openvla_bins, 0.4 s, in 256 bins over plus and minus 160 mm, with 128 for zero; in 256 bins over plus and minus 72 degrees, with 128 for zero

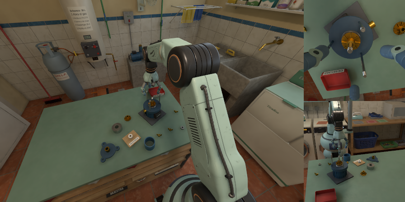R -7 -72 760, 0 71 71, -93 -25 25, 86, tips 0 -51 146, 44 26 146, -44 26 146. Base. Camera 1573, 0 -70 -71

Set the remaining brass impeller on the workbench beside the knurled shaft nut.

133 133 137 128 128 128 155 128 128 128 128 128 128 128 128 128 128 128 128
